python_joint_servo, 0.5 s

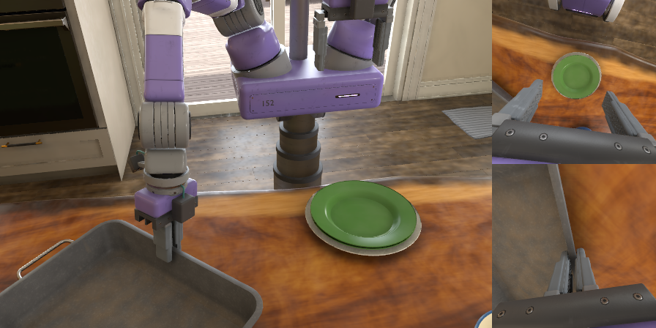R joints 17 55 -1 70 -33 44 -46, 585 -360 58, 14 -12 -98, -74 65 -18, 11. L joints -32 31 0 89 -18 71 40, 430 -18 308, 0 0 -100, 0 100 0, 94. Torso joints 210. Camera 1096 -264 550, -83 7 -55, 11 99 -5
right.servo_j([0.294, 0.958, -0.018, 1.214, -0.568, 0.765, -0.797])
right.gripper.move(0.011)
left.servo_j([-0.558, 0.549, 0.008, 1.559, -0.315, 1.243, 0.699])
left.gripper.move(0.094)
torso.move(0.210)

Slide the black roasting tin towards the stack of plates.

right.servo_j([0.208, 0.790, -0.111, 1.609, -0.638, 0.567, -0.629])
right.gripper.move(0.000)
left.servo_j([-0.558, 0.546, 0.008, 1.563, -0.316, 1.241, 0.700])
